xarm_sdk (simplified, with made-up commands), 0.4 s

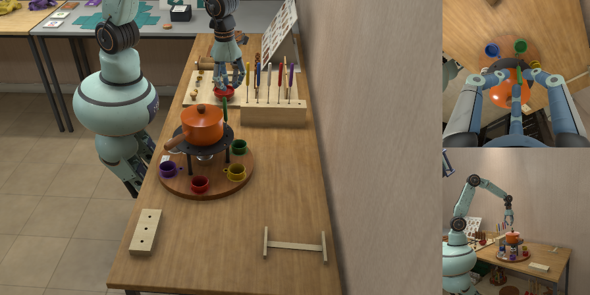R 402 -235 281, 5 -3 -100, 38 -93 4, 26, tips 0 -21 147, 18 10 146, -18 10 147. Base. Camera 494 -1322 882, -9 78 -62, 100 9 -3
arm.set_servo_cartesian([401.8, -235.2, 280.5, 177.5, -2.2, 22.3])
arm.set_gripper_position(153)
arm.move_thumb(0.0, -21.1, 146.8)
arm.move_index(17.8, 10.5, 146.3)
arm.move_middle(-17.6, 10.5, 146.5)
base.move(0.0, 0.0, 0.0)

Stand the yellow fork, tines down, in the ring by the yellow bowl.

arm.set_servo_cartesian([424.3, -157.2, 281.4, 176.7, 0.2, 39.0])
arm.set_gripper_position(154)
arm.move_thumb(0.0, -20.4, 147.0)
arm.move_index(18.6, 10.9, 147.1)
arm.move_middle(-17.8, 10.7, 146.6)
base.move(-0.2, 0.1, 0.0)
